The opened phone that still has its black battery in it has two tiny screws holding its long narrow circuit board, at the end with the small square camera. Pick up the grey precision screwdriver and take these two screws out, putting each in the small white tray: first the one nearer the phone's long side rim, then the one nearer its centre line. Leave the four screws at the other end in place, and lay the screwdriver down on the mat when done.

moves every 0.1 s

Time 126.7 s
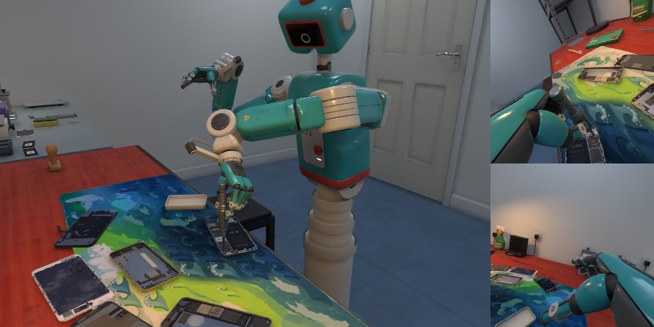C518 R472529484496560420414457472063t510492581i514569582m503570583r492570580l481569568e485564539 L491571393471591469434505575005t510480581i510460583m504470543r494472537l486473535e541531419

L501500501500481500500
L501500501500481500500
L501500502500482500500
L502500502500488501500
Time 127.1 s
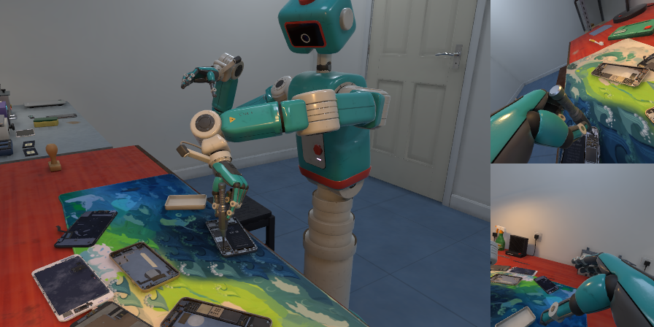C518 R472529484496560420414457472063t510492581i514569582m503570583r492570580l481569568e485564539 L490571393481591462416505554005t510480581i510460583m504470543r494472537l486473535e533534424

hold
L503500500
hold
hold
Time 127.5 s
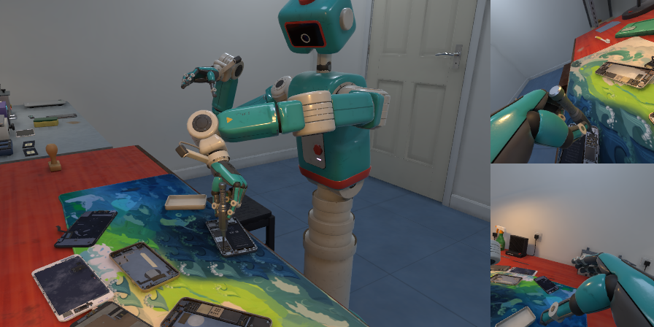C518 R472529484496560420414457472063t510492581i514569582m503570583r492570580l481569568e485564539 L491571393482591462414504551005t510480581i510460583m504470543r494472537l486473535e532534425

hold
hold
L502498500
L502496500500503500500
L502496500500515500500e511492490
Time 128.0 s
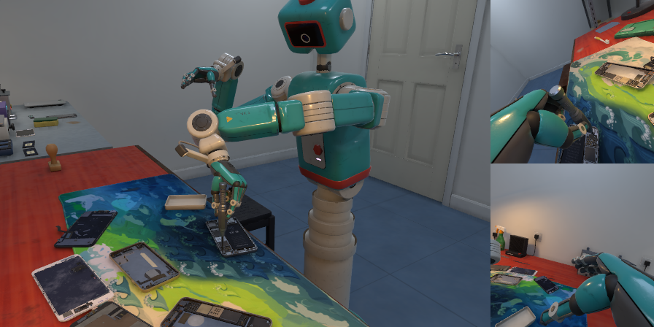C518 R472529484496560420414457472063t510492581i514569582m503570583r492570580l481569568e485564539 L490570393481591462415505552005t510480581i510460583m504470543r494472537l486473535e533534425

L503497500500528500500e523488480
L504498499500535500500
L504499499500537500500
L502499499500537499500t500491498i502510497
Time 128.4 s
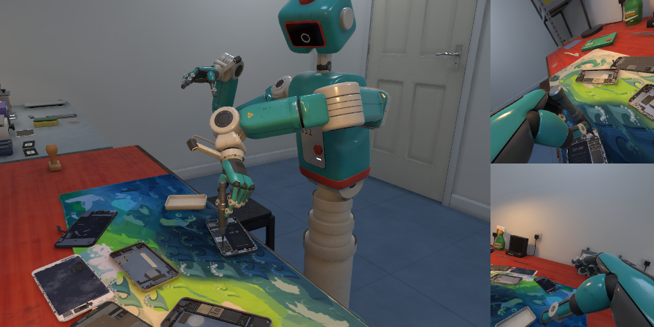C518 R472529484496560420414457472063t510492581i514569582m503570583r492570580l481569568e486564539 L491570393466591474447505585005t510480581i510460583m504470543r494472537l486473535e545529416

L501499499500536499500e528498487
L501499499500536500500
L501499499501536500500
L501499499501537500500
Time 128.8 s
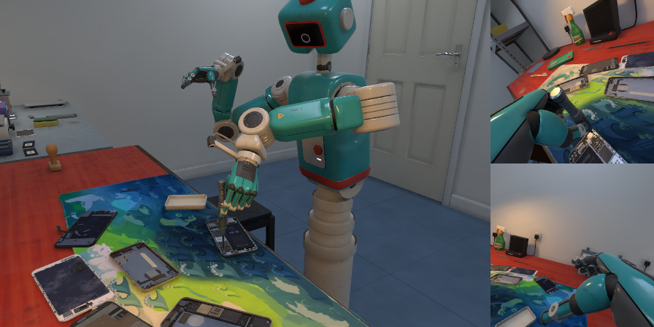C518 R472529484496560420414457472063t510492581i514569582m503570583r492570580l481569568e486564539 L490570392459591495498505600005t509481582i511460583m504470543r494472537l486473535e558529411

L501499499500537500500e522502495
L501500499500537500500
L500500499500537500500
L500500499500536500500
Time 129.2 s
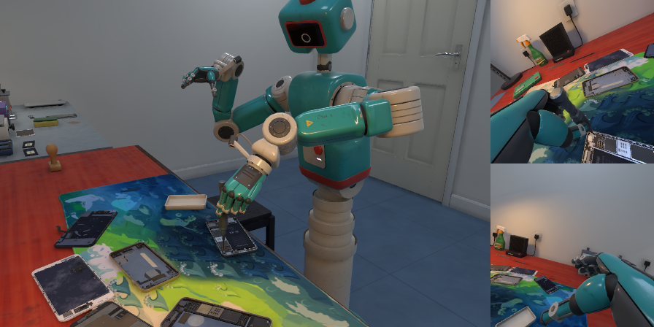C518 R472529484496560420414457472063t510492581i514569582m503570583r492570580l481569568e486564539 L490570392462591517549504587005t509480582i511460583m504470543r494472537l486473535e566531409

L499499500500536500500t502491497
L499499500500536500500
L499499500499537500500
L499500501499538501500
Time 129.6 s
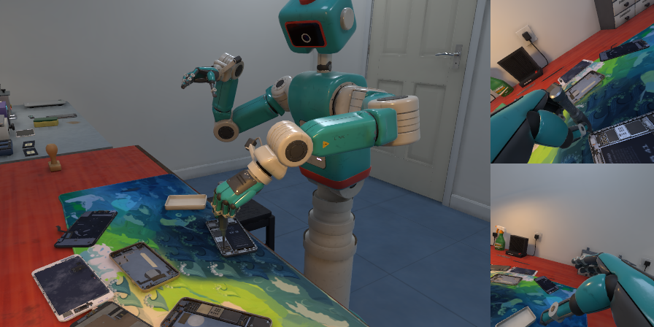C518 R472529484496560420414457472063t510492581i514569582m503570583r492570580l481569568e486564539 L490570392476591534586504551005t510480582i511460583m504470543r494472537l486473535e564535409

L499500502500536501500
L499500503501523501500
L501499504500509501500t503491498
L502499503
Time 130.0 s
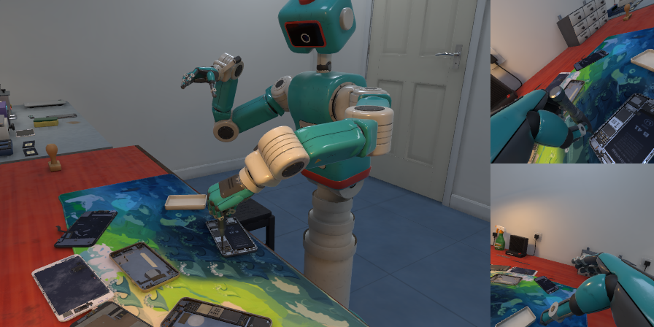C518 R472529484496560420414457472063t510492581i514569582m503570583r492570580l481569568e486564539 L489570392487590541598505520005t510480582i511460583m504470543r494472537l486473535e555539411

hold
hold
hold
L502499501
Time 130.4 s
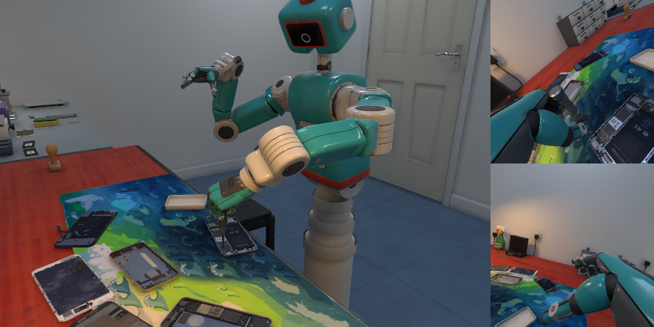C518 R472529484496560420414457472063t510492581i514569582m503570583r492570580l481569568e486564539 L489570392487591540598505520005t511481582i511461583m504470543r494472537l486473535e555539411

L503499500
hold
hold
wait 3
L501499501
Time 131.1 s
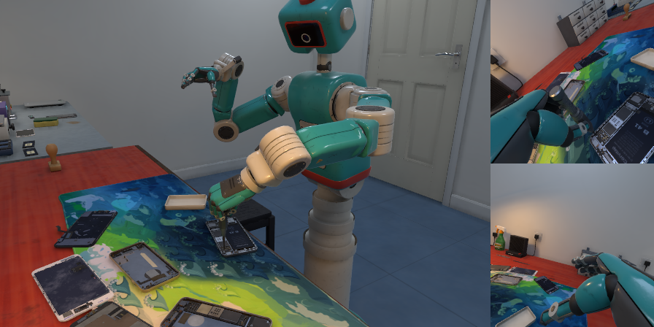C518 R472529484496560420414457472063t510492581i514569582m503570583r492570580l481569568e486564539 L490570392487591540598505520005t512481582i511461583m504470543r494472537l486473535e555539411

hold
L501500502
L501501502
L501502502t500490497
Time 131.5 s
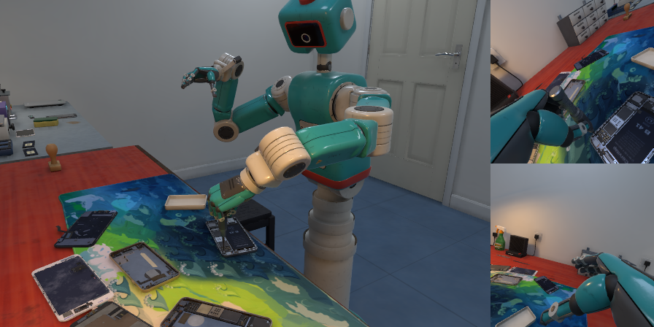C518 R472529484496560420414457472063t510492581i514569582m503570583r492570580l481569568e486564539 L490570391487591540598505520005t512481582i511461583m504470543r494472537l486473535e555539411

L502502502
hold
hold
L501501502
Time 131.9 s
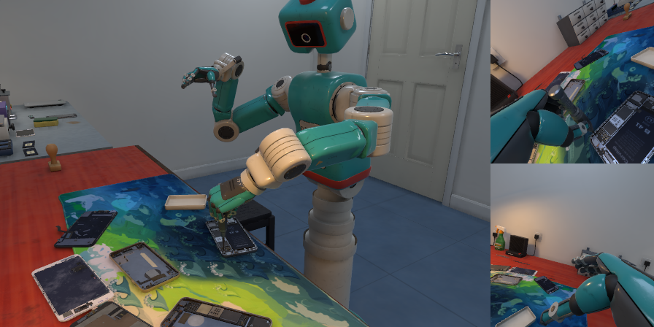C518 R472529484496560420414457472063t510492581i514569582m503570583r492570580l481569568e486564539 L490571391487591540598505520005t512480582i511460583m504470543r494472537l486473535e555539411

hold
hold
hold
L502501501500499500500
L502501501500492500500
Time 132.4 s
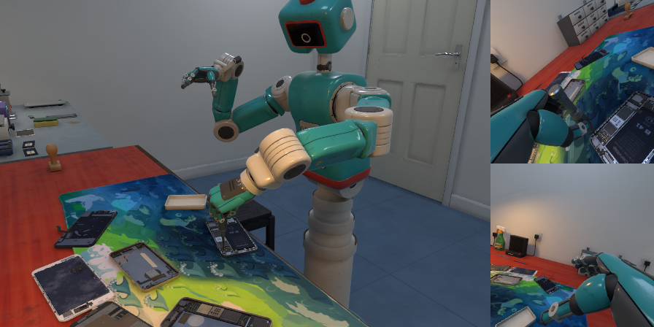C518 R472529484496560420414457472063t510492581i514569582m503570583r492570580l481569568e486564539 L490571391486591540598505521005t512480582i511460583m504470543r494472537l486473535e555539411

L503501502499485500500
L503500502499481500500
L503500502500480500500e515490497
L503501502500480500500
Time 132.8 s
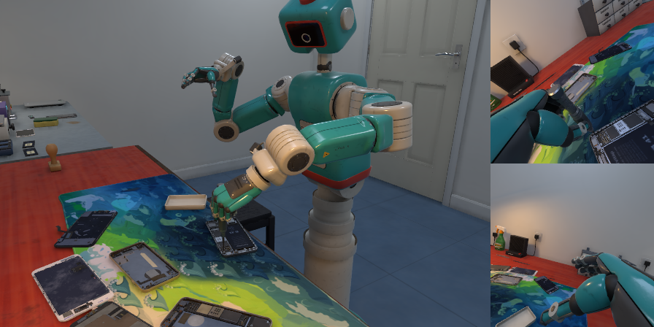C518 R472529484496560420414457472063t510492581i514569582m503570583r492570580l481569568e486564539 L490571391478591535590505543005t512480582i511460583m504470543r494472537l486473535e562536409

L503501502499481500500
L503500503499481501500
L502500503500480501500
L502500502500480500500
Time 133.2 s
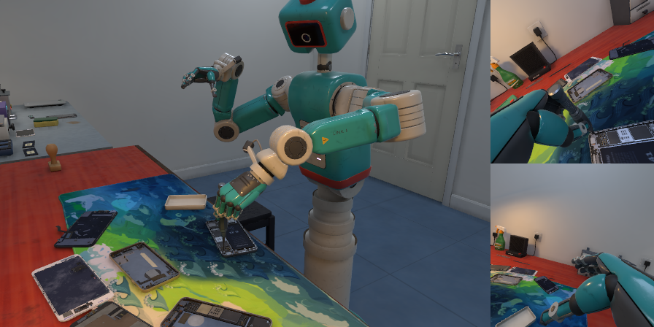C518 R472529484496560420414457472063t510492581i514569582m503570583r492570580l481569568e486564539 L490571391468591526572506569005t511480582i511460583m504470543r494472537l486473535e566532409

L502501502500480500500
L502501502500480500500
L502500503500481500500t499491497
L502500502499481500500
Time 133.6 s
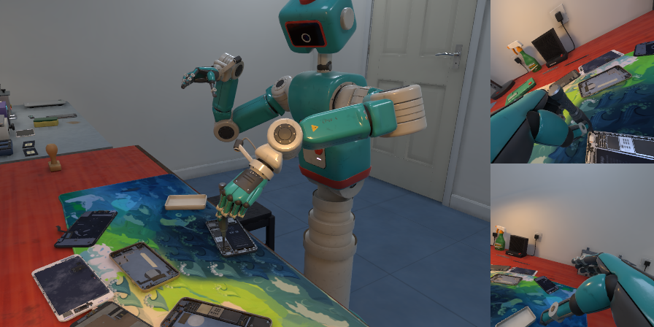C518 R472529484496560420414457472063t510492581i514569582m503570583r492570580l481569568e486564539 L491571392462591516550506586005t511480582i511460583m504470543r494472537l486473535e566530409

L502500502499480500500
L502500503499480500500
L502500503500480500500e486495503
L501500502500480500500
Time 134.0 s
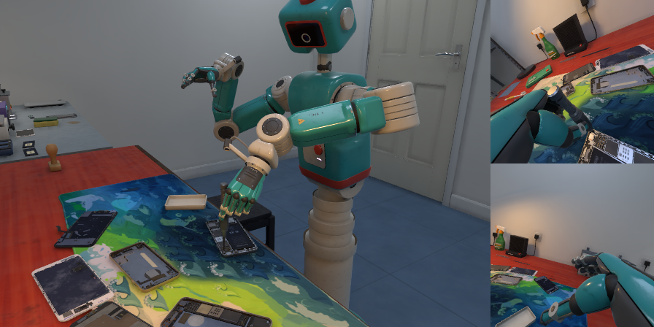C518 R472529484496560420414457472063t510492581i514569582m503570583r492570580l481569568e486564539 L491571392459591504524506597005t510480582i511460583m504470543r494472537l486473535e563529410

L501501502500480500500
L501501502500480500500
L502500502500480500500
L501500502499481500500
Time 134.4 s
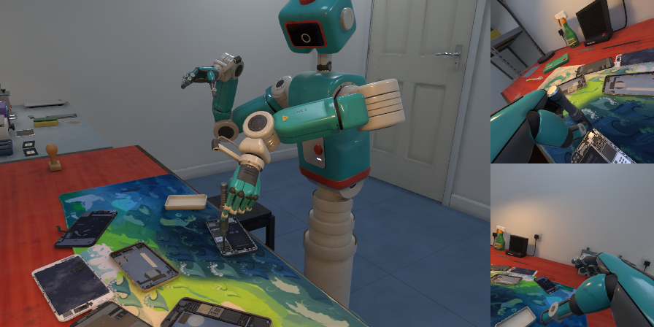C518 R472529484496560420414457472063t510492581i514569582m503570583r492570580l481569568e486564539 L491571392460591493496506600005t510480582i511460583m504470543r494472537l486473535e558528411

L501501502499481500500
L501501502500480500500
L501500502500480500500
L501500502500480500500t501491498
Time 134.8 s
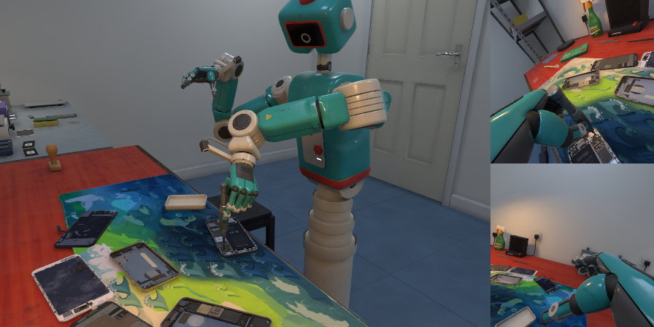C518 R472529484496560420414457472063t510492581i514569582m503570583r492570580l481569568e486564539 L491571392463591481468507594005t510480582i511460583m504470543r494472537l486473535e551528413

L501501502500481500500e480500510
L501501502500481500500
L501500502500480500500
L501500502500480501500
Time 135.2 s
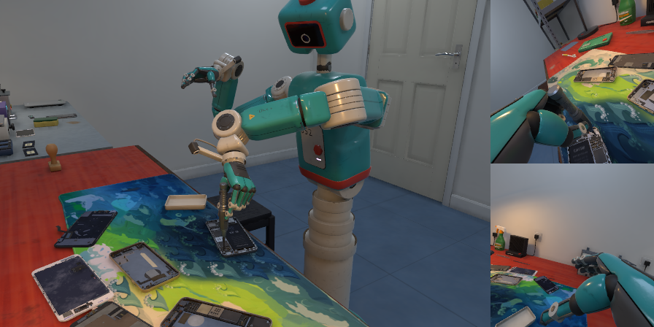C518 R472529484496560420414457472063t510492581i514569582m503570583r492570580l481569568e485564539 L491571393470591472443506582005t511480582i511460583m504470543r494472537l486473535e543528417

L501500501500481501500
L501501501500481500500
L501500501500480500500
L501500502500480500500
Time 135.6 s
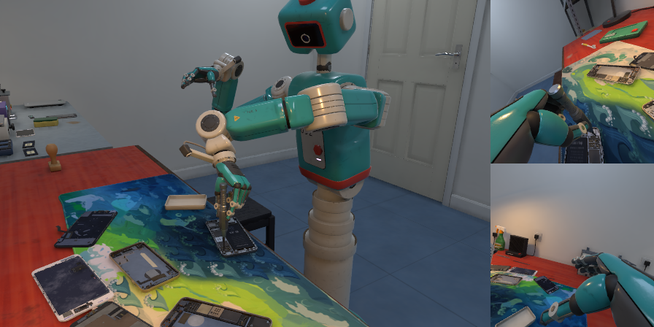C518 R472529484496560420414457472063t510492581i514569582m503570583r492570580l481569568e485564539 L491571393479591464422506562005t511480582i511460583m504470543r494472537l486473535e536531422

L501500502500482500500
L502501501500489500500
hold
L503500500500499500500
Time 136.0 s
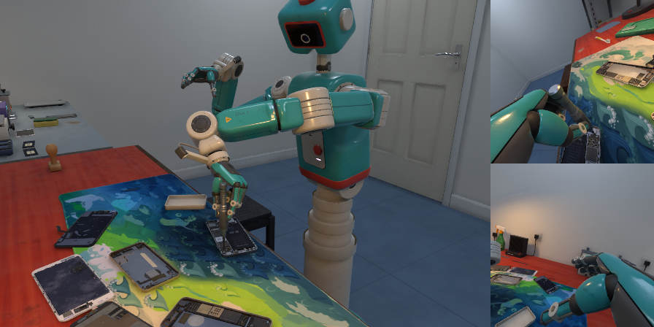C518 R472529484496560420414457472063t510492581i514569582m503570583r492570580l481569568e485564539 L491571393484591462414506551005t511480582i511460583m504470543r494472537l486473535e532533426

hold
hold
hold
L502498501
L502496500500503500500
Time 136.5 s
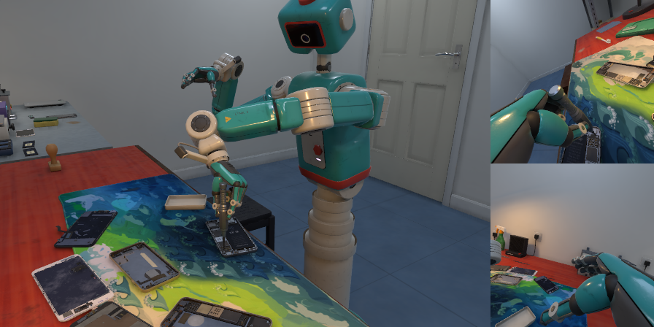C518 R472529484496560420414457472063t510492581i514569582m503570583r492570580l481569568e485564539 L491571393484591462414507551005t510480582i511460583m504470543r494472537l486473535e532533426

L503496499500515500500
Re501501499 L504497499500528500500t502491497e524487480
L504498500500535501500
L503499500501537500500
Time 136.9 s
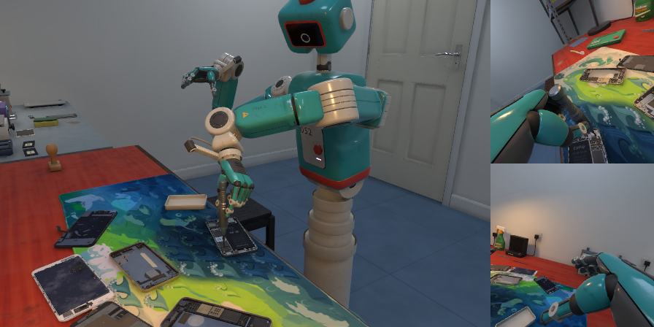C518 R472529484496560420414457472063t510492581i514569582m503570583r492570580l481569568e486564539 L491570393470591471441506581005t511480582i511460583m504470543r494472537l486473535e541528419

L502500499501537500500
L501499499500537500500
L501499499500536500500e529500488
L501499498500536500500
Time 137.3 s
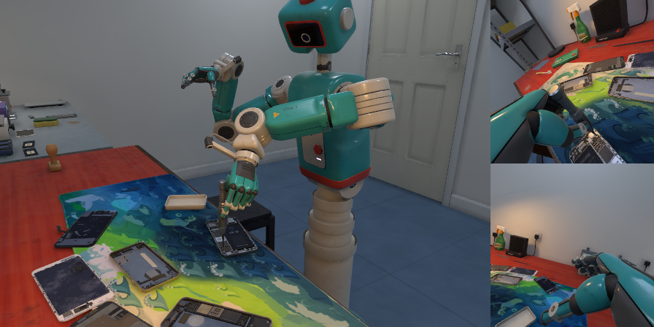C518 R472529484496560420414457472063t510492581i514569582m503570583r492570580l481569568e486564539 L491570392460591491491506599005t511480582i511460583m504470543r494472537l486473535e554528412

L501500498500536500500
L501499499500537500500
L500500499501537500500e516501497
L500500499501537500500
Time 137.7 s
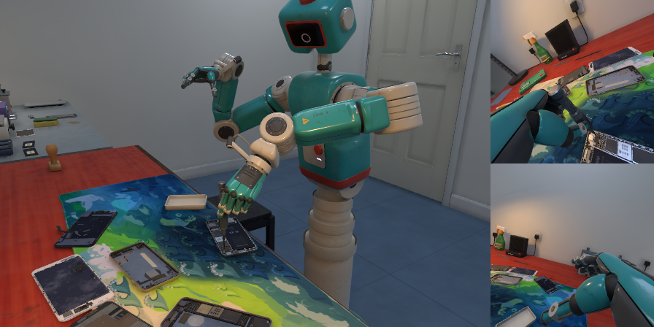C518 R472529484496560420414457472063t510492581i514569582m503570583r492570580l481569568e486564539 L491570392462591513543505590005t511480582i511460583m504470543r494472537l486473535e565529409

L499499500500536500500
L499499499499535500500
L499499499499535500500
L499500500500535500500
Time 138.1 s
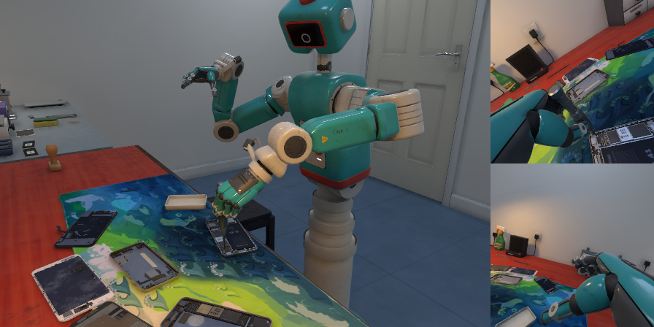C518 R472529484496560420414457472063t510492581i514569582m503570583r492570580l481569568e485564539 L490570391473591530581505558005t511480582i511460583m504470543r494472537l486473535e566532409

L498500502500536500500
L498500502500536500500
L499499503500526501500
hold
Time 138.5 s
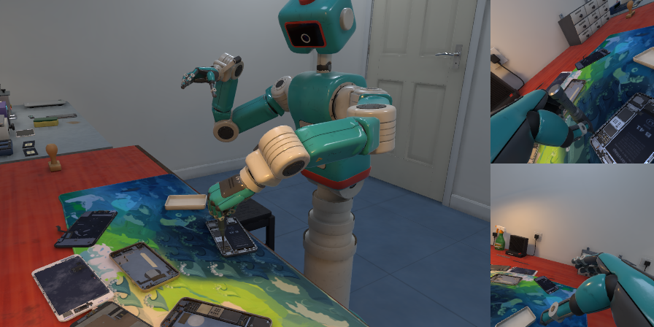C518 R472529484496560420414457472063t510492581i514569582m503570583r492570580l481569568e485564539 L489570392487591539598505520005t511480582i511460583m504470543r494472537l486473535e556538411

hold
hold
L502500502500500500500
hold
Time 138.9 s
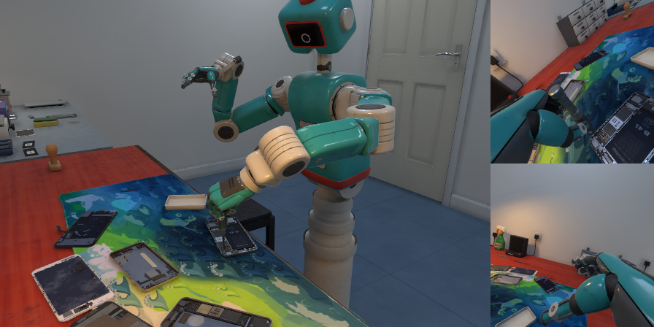C518 R472529484496560420414457472063t510492581i514569582m503570583r492570580l481569568e485564539 L489570392487591539598506520005t511480582i511460583m504470543r494472537l486473535e556538411

hold
hold
L501498501499500501500
L501498501498500501500
hold
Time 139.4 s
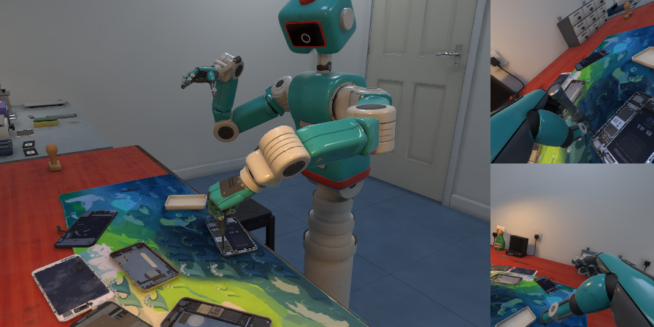C518 R472529484496560420414457472063t510492581i514569582m503570583r492570580l481569568e486564539 L489570392486592538598507520005t511480582i511460583m504470543r494472537l486473535e556538411

hold
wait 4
L502500503
L502501503
L502501502
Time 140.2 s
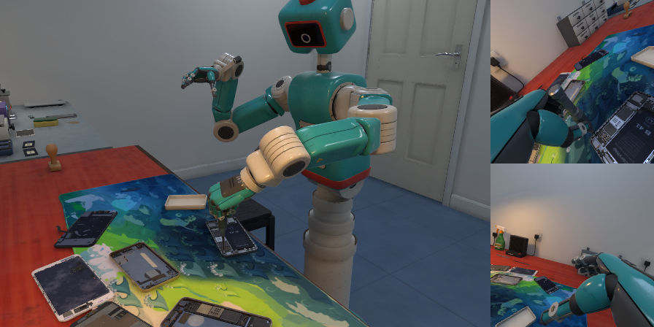C518 R472529484496560420414457472063t510492581i514569582m503570583r492570580l481569568e486564539 L489571392486592538598507519005t511480582i511460583m504470543r494472537l486473535e556538410

L501501502t500491497i501511496
L501500502
hold
hold
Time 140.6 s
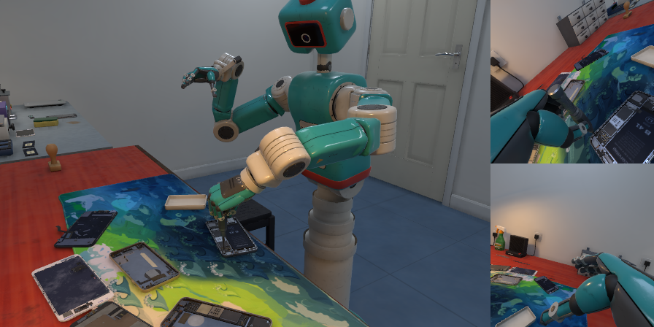C518 R472529484496560420414457472063t510492581i514569582m503570583r492570580l481569568e486564539 L489571392486592538598507520005t511481582i511461583m504470543r494472537l486473535e556538410

hold
L502500502500492500500
L503500502500485500500
L503500502500481501500
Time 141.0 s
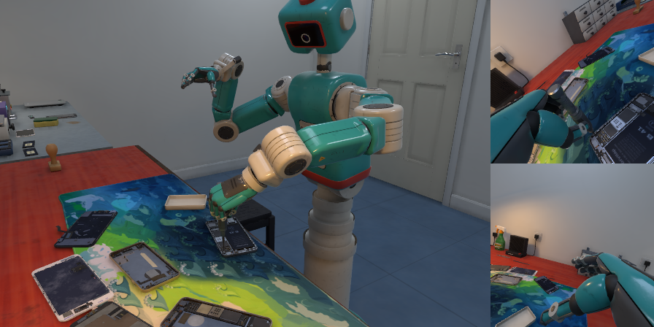C518 R472529484496560420414457472063t510492581i514569582m503570583r492570580l481569568e486564539 L490571392483592536595506530005t511481582i511461583m504470543r494472537l486473535e560537410

L502500501500480501500
L502500501500480500500e509489499
L502500502499481500500
L502499502499481501500
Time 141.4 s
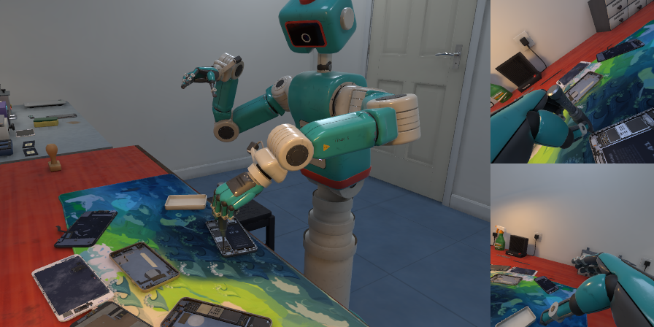C518 R472529484496560420414457472063t510492581i514569582m503570583r492570580l481569568e486564539 L490571392473592529583507555005t511481581i511461583m504470543r494472537l486473535e565533409

L502499502500481501500
L502500503501481501500
L502500503500480500500
L502500502500480500500
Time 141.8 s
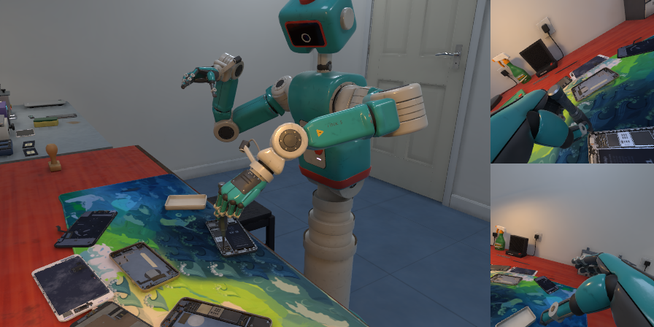C518 R472529484496560420414457472063t510492581i514569582m503570583r492570580l481569568e486564539 L490571392465592520565508576005t511481581i511461583m504470543r494472537l486473535e567529409

L502500502500480501500
L502500502500480501500
L501499502500480501500
L501499502500480500500
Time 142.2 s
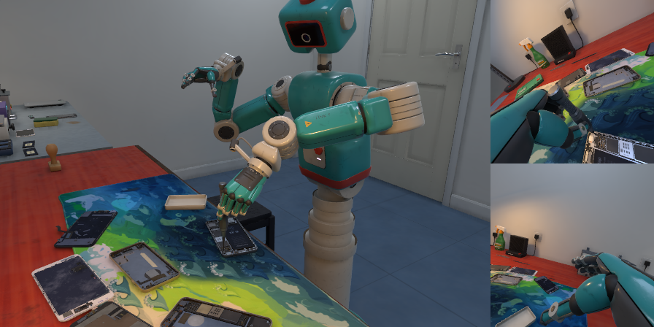C518 R472529484496560420414457472063t510492581i514569582m503570583r492570580l481569568e486564539 L490571392460591509540508591005t511481581i511461583m504470543r494472537l486473535e565529409

L501500502500481500500
L501500502499481500500
L501500502500481500500
L502500502500480500500
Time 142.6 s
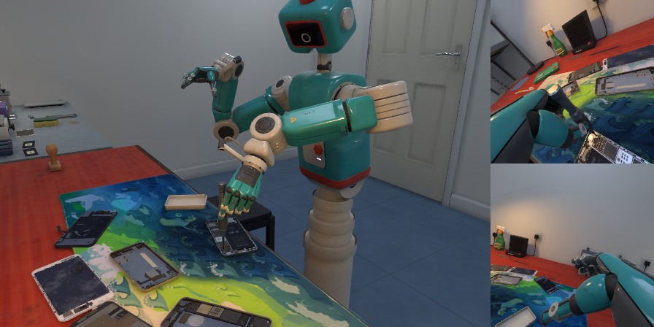C518 R472529484496560420414457472063t510492581i514569582m503570583r492570580l481569568e486564539 L490571392459591498513508599005t511481581i511461583m504470543r494472537l486473535e560529410

L502500501500480500500
L501500502500481500500
L501500502500481500500
L501499502500481500500
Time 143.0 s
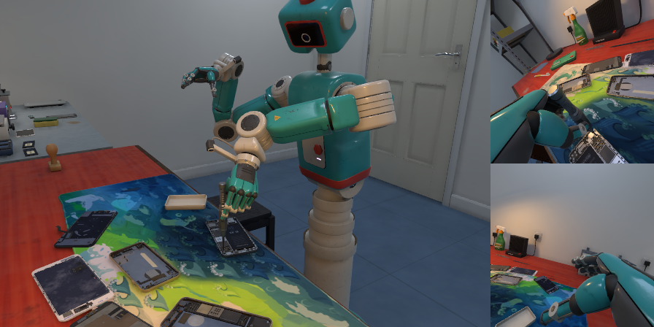C518 R472529484496560420414457472063t510492581i514569582m503570583r492570580l481569568e486564539 L491571392462591486485508598005t511481581i511461583m504470543r494472537l486473535e554529412

L501500502500481500500
L501500501500481501500e479501509
L501500501500480500500
L501499501500480500500
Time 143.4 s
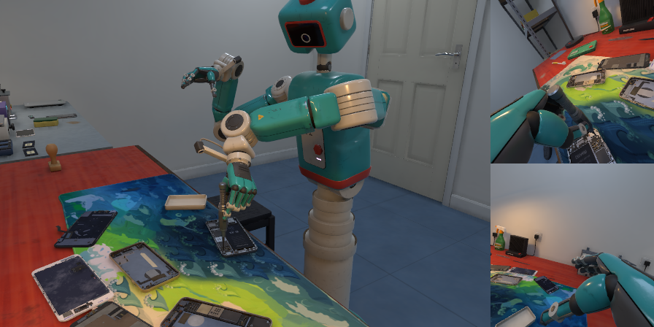C518 R472529484496560420414457472063t510492581i514569582m503570583r492570580l481569568e486564539 L491571392467591476458508590005t511481581i511461583m504470543r494472537l486473535e546529415

L501500502500481500500
L501500502499481500500
L501499502499481500500
L500500501500481500500e479504516
